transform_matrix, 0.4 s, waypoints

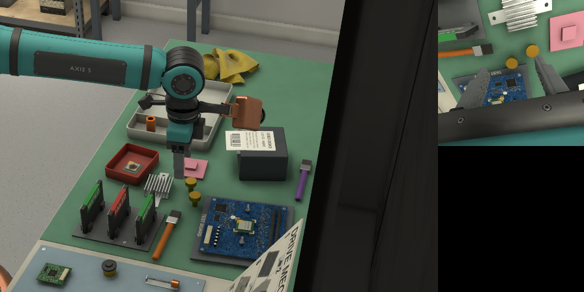R 688 225 112, 0 -1 -100, -14 99 -1, 67. Camera 1078 -896 1056, -21 77 -60, 96 29 3
matrix: -0.990 -0.142 0.001 0.688 -0.142 0.990 -0.007 0.225 0.000 -0.007 -1.000 0.112; gripper: 0.067

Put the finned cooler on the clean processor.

matrix: -0.990 -0.142 -0.003 0.625 -0.142 0.990 -0.003 0.247 0.003 -0.003 -1.000 0.062
